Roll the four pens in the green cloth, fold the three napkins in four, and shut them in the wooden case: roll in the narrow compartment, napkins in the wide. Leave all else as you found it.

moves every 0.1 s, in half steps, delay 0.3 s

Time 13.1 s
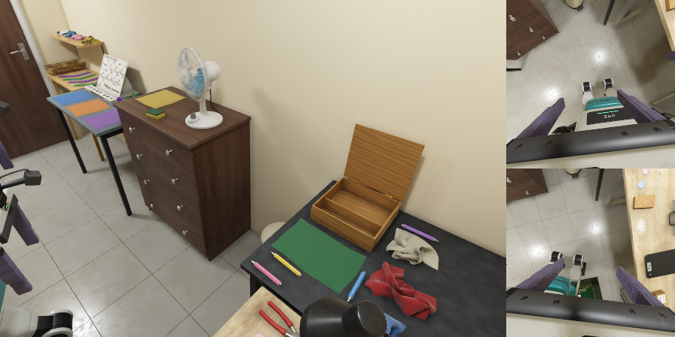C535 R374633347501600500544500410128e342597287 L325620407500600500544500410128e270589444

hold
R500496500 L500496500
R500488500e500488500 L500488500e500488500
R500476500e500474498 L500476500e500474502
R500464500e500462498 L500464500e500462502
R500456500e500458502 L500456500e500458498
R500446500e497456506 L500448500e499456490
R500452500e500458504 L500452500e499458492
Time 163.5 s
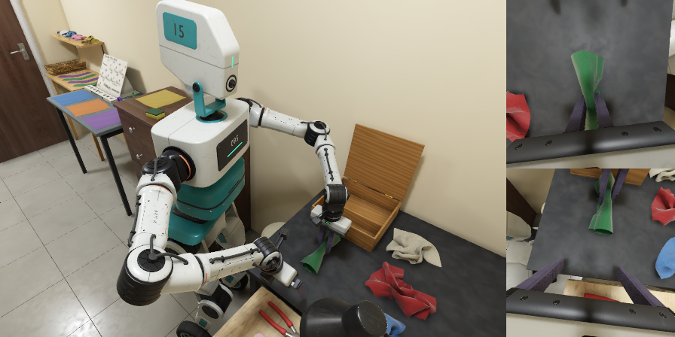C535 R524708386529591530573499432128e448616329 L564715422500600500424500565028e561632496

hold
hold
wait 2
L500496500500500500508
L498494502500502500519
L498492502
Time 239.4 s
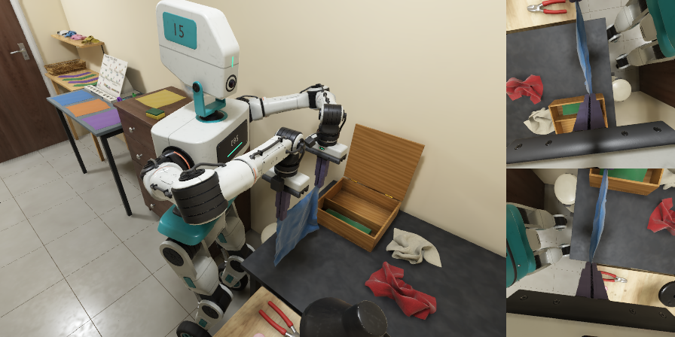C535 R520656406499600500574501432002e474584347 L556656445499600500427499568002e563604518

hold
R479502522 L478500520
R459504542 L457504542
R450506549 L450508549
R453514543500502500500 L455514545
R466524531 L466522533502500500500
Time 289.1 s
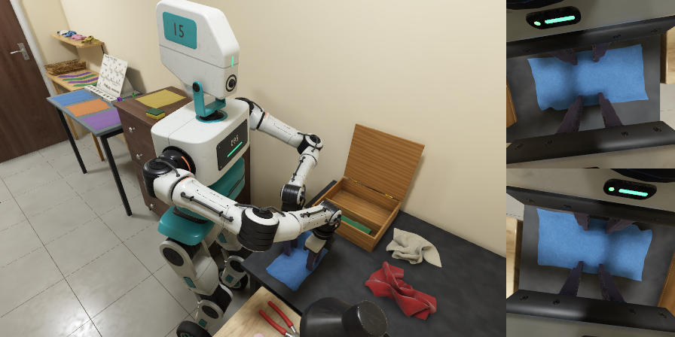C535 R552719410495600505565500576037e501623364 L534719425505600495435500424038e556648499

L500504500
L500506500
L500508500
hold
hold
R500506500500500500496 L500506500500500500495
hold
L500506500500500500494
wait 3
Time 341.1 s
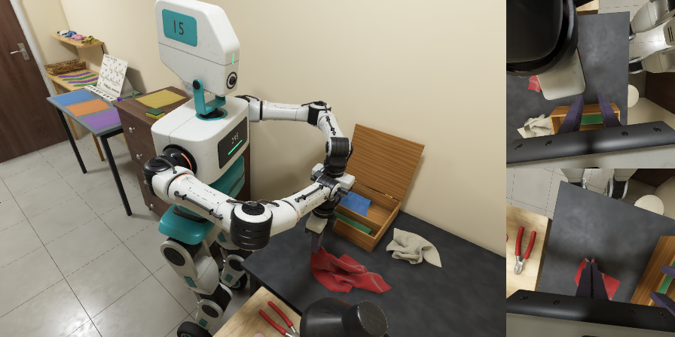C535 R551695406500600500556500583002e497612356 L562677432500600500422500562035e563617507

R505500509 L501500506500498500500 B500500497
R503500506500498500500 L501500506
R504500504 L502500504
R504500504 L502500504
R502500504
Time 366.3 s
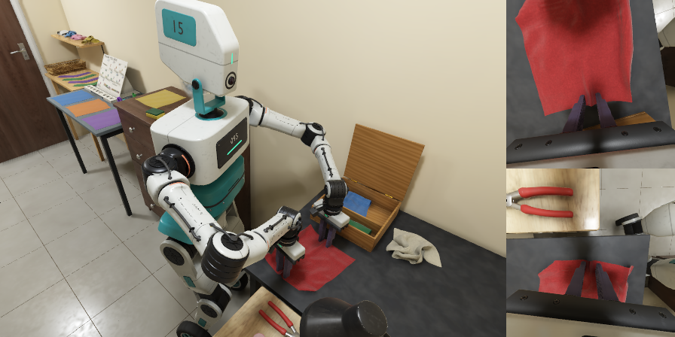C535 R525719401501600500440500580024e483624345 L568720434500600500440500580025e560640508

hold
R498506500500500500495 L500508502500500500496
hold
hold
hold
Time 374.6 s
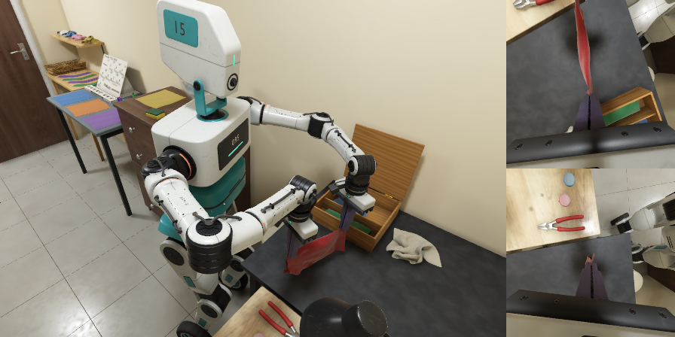C535 R528684393499600501452498588002e476606340 L576684420499600502451498587002e561621493

hold
hold
hold
hold
hold
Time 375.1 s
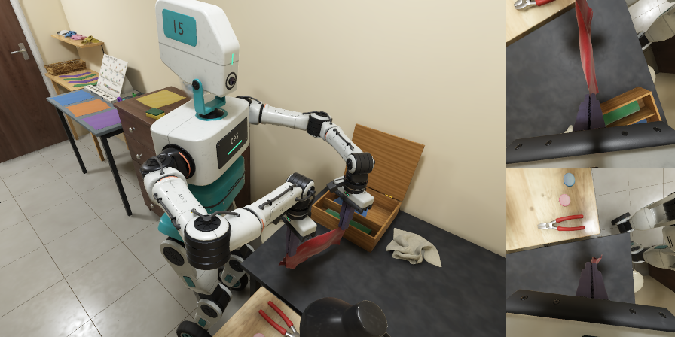C535 R528683394500600500452499587002e476606340 L576683421500600501451499587002e561622494

hold
hold
hold
hold
hold
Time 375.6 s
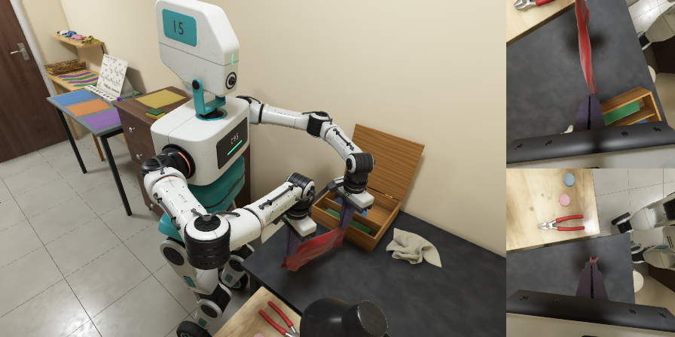C535 R528683394499600500452499587002e476606340 L576684421500600501451499587002e561622494

hold
hold
hold
hold
hold
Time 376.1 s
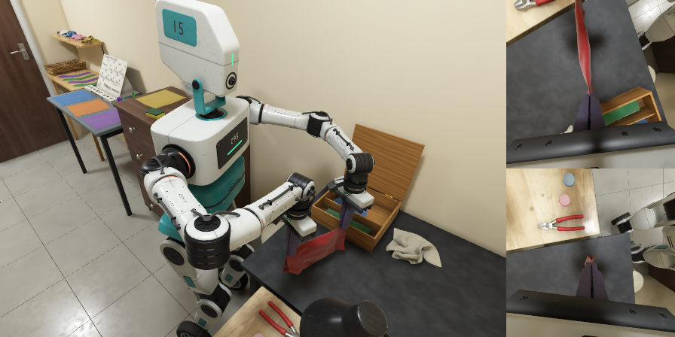C535 R528683394499600500452499587002e476606340 L576684421500600501451499587002e561622494

hold
hold
hold
hold
hold
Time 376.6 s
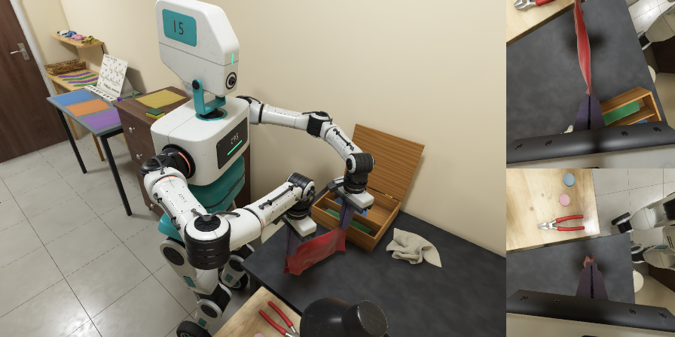C535 R528683394499600500452499587002e476606340 L576684421500600501451499587002e561622494

hold
hold
hold
hold
hold
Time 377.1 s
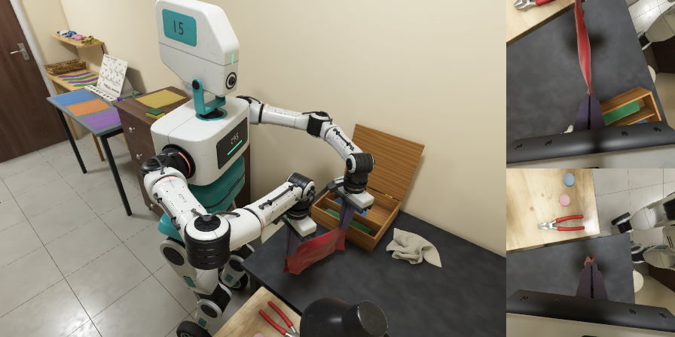C535 R528683394499600500452499587002e476606340 L576684421500600501451499587002e561622494

hold
R497502508500498500500 L493502513500498500500
R492504517502494500500 L485504527500494500500
R489506523502492502500 L482506536502492502500
R487506525502492502500 L480506538504492504500
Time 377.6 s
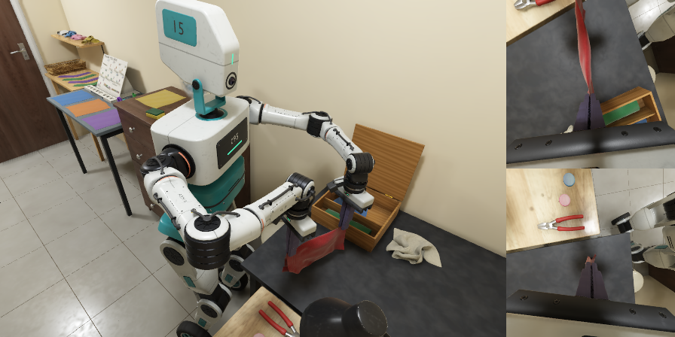C535 R528683394499600500452499587002e476606340 L576684421500600501451499587002e561622494

R487508525502492502500 L478508540504492502500
R485510527504490500500 L475508544502490502500
R485512530504488500500 L473510547502490502500
R484514532504488502500 L470512549504490502500
R482516534506490505500 L470516551506488505500
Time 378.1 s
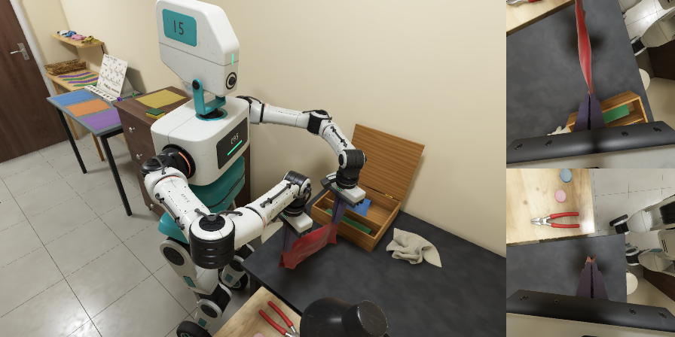C535 R525685399498600502446498584002e479607341 L571685430499600502445498584002e563624503

R480516534506490505500 L468518551507488507500
R480520536506488505500 L466520553507490507500
R478522536508488505500 L464522554507490507500
R478524536509490507500 L464524554509488507500
R476522536509490507500e515514512 L462522550509488507500e497506532
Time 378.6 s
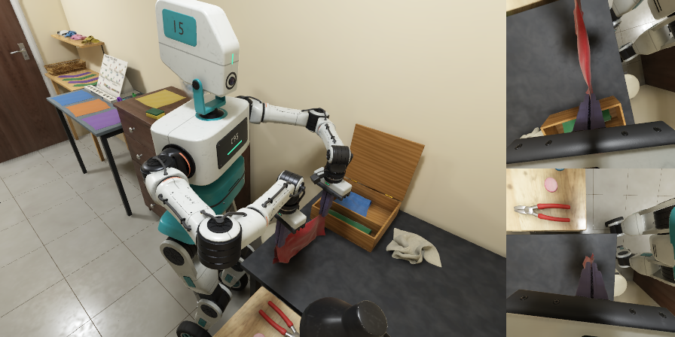C535 R520689408495600505437493578002e482610343 L563689443496600505437494577002e564627515

R476520536507490507500 L463520546509492507500
R472518535507492507500 L463516544507494509500
R470516533509494509500 L463516540509494509500
R468512531509496509500 L464514536509496509500
R468508531509498509500 L466508534509498509500
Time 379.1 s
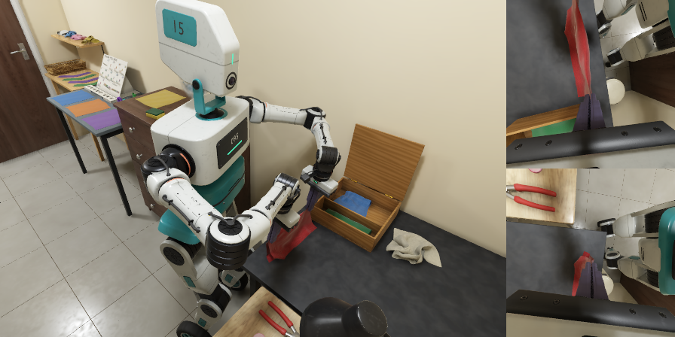C535 R514695418488599511430484570002e486614346 L552695457489599511430484570002e562630525

R468504531509498509500 L466506533509498509500
R469504529509500509500 L469504529509498509500
R473506525509500509500 L473506525509500509500
R480512520509500509500 L480512520509500509500
R486518515507500507500e502514504 L484518514507500509500
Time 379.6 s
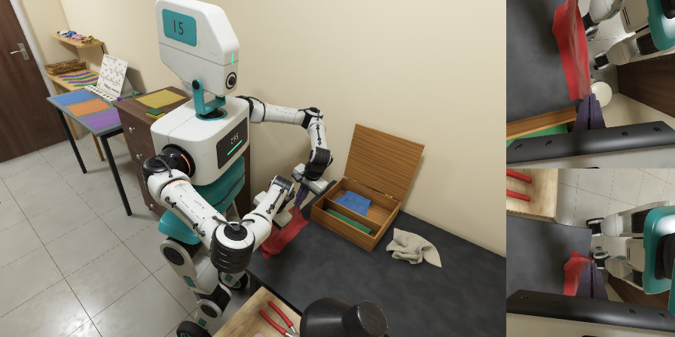C535 R505698427480596518430472566002e487620348 L543698467480596518429473566002e561633530

R489524511505500507500 L489524511505500507500
R489526509506500505500 L491526509506500505500
R489522511506500505500 L489522509506500505500
R489518511504500504500 L489518511504500504500
R489514511504500504500 L489516511504500504500
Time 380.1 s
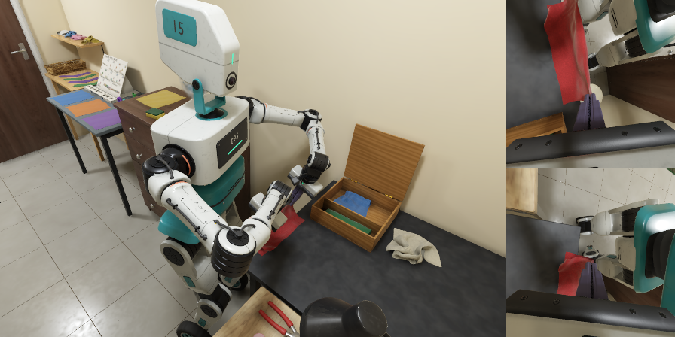C535 R500702432472593525432463563002e487624348 L537702472473593525432463563002e560635530

R489514511504500502500 L489514511504500504500
R489512509504500502500 L489512511504500502500
R491508509504500502500 L491508509504500502500
R495504506 L495504506
R498502502
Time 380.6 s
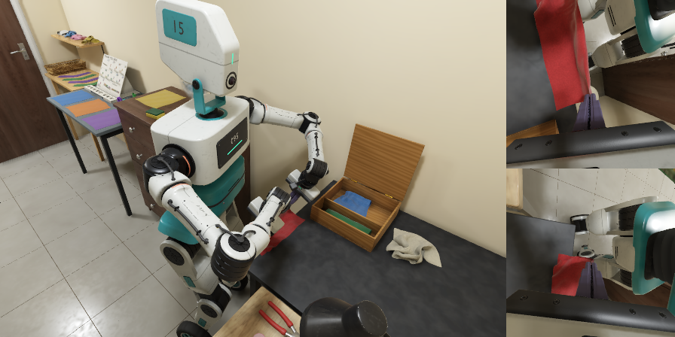C535 R497707435469591528434458562002e487629349 L534707475469591528434458562002e559638530

hold
hold
R498500502500502502500 L498500502
R495498506 L496498504500502502500
R491498509502502500500 L495498506
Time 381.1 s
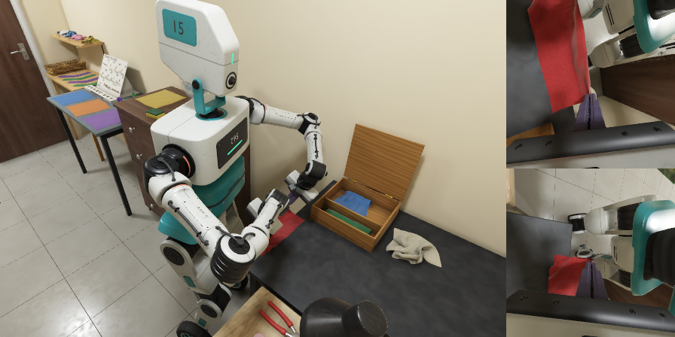C535 R495708436468590530434456561002e487631349 L533708476468590530434456561002e559639531

R491498509502502500500 L495498506502502502500
R489498509502504502500 L493498505502504500500
R489498511502504502500 L493498505502504500500
R489498511502504502500 L493498505502504502500
R489498511 L493498505
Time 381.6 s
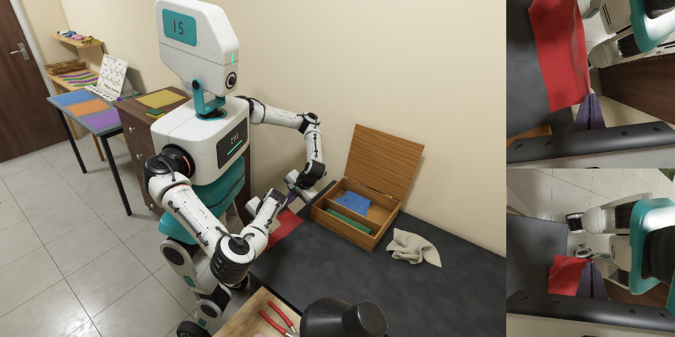C535 R493708438468589531436455562002e486631349 L532708477467589531436455562002e559639531

R491498509502502502500 L493498505502502502500
R493498507 L495498506502502502500
hold
hold
hold
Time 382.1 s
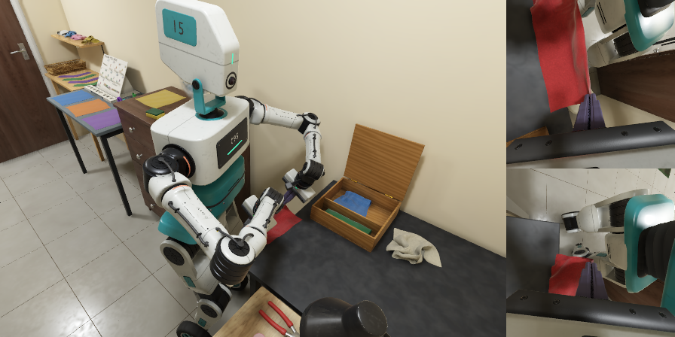C535 R491707440467588533438453563002e486632349 L530707479467589533438454563002e559639531

R500500500500502500500
hold
hold
hold
hold
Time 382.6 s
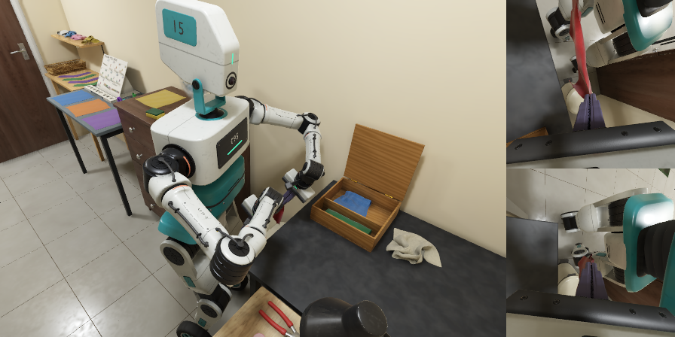C535 R490707440467588534439453564002e486632349 L530707479467588533438453563002e559639531

hold
hold
hold
hold
hold
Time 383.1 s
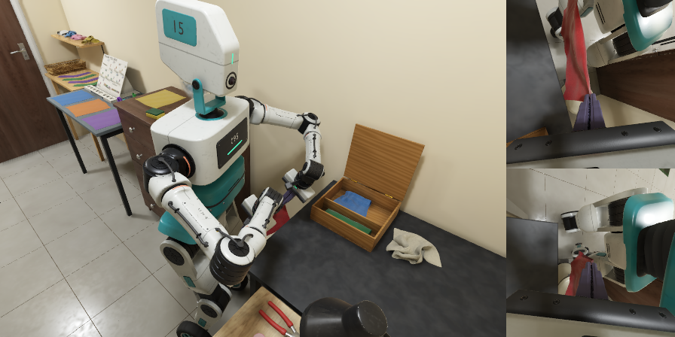C535 R490707440467588534439453564002e486632349 L530707479467588533438453563002e559639531

hold
hold
hold
hold
hold
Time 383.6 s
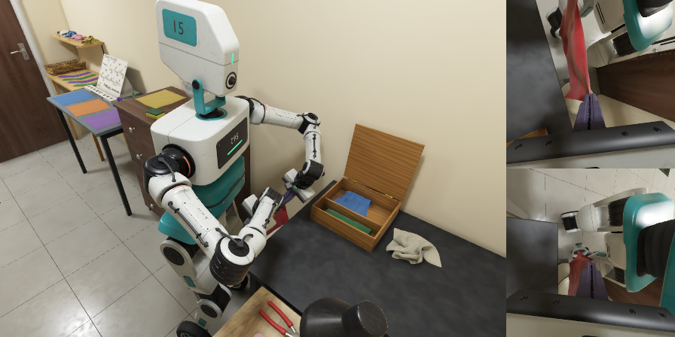C535 R490707440467588534439453564002e486632349 L530707479467588533438453563002e559639531

hold
hold
hold
hold
hold
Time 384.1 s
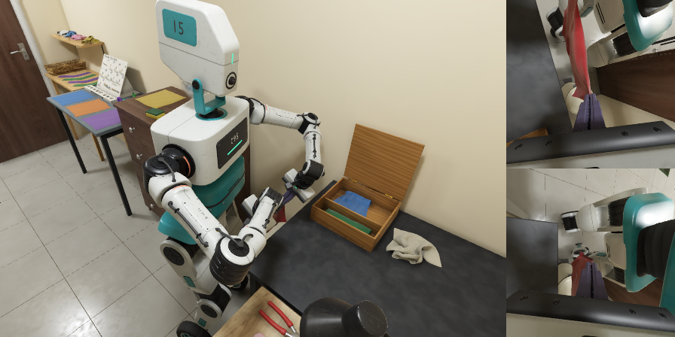C535 R490707440467588534439453564002e486632349 L530707479467588533438453563002e559639531

hold
hold
hold
hold
hold
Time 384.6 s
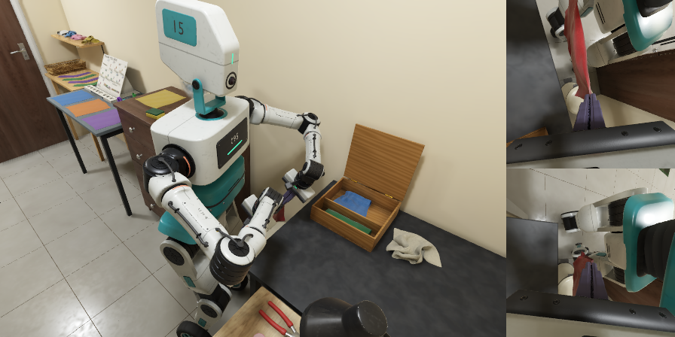C535 R490707440467588534439453564002e486632349 L530707479467588533438453563002e559639531

hold
hold
hold
hold
hold
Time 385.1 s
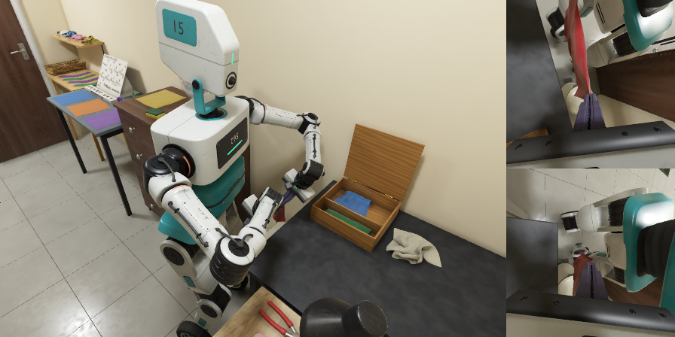C535 R490707440467588534439453564002e486632349 L530707479467588533438453563002e559639531

hold
hold
hold
hold
R500478500e504482498 L500480500500500498500
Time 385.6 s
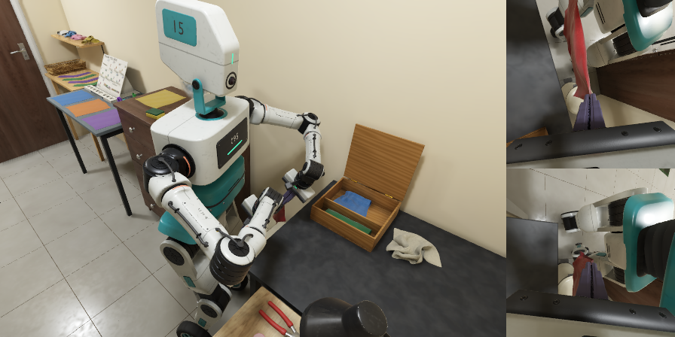C535 R490707440467588534439453564002e486632349 L530707479467588533438453563002e559639531

R500456498498500498500 L500458498498500498500e508474501
R502444496496500498500 L502444496496500498500e514448504
R504442496496500498500 L504440496496500498500e512448501
R507442495496498498500 L507440495498500498500e508460497
R507444491496498498500 L507444491498500498500e508458497
R509454489496500496500 L509454489496502496500e508454499
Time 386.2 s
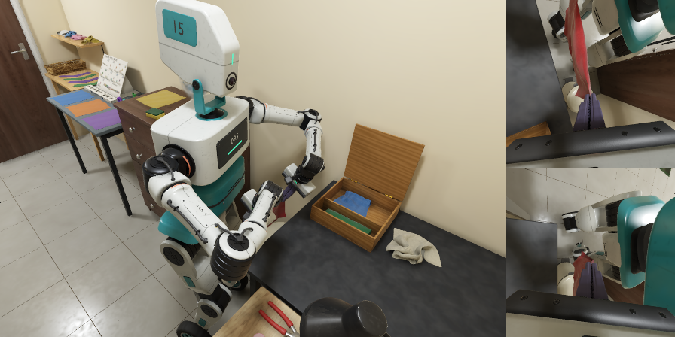C535 R491699440469589532438455565002e487626348 L530699478469590532438456564002e561633531

R511466487494502495500 L514466485494502495500e504468496
R519478478492506495500 L523476472492504495500e504482486
R530484467491508493500 L537484460491508493500e505488476
R539488454489508491500 L549488443489508491500e506490466
R546490445487508491500 L556490432487508489500e506490460
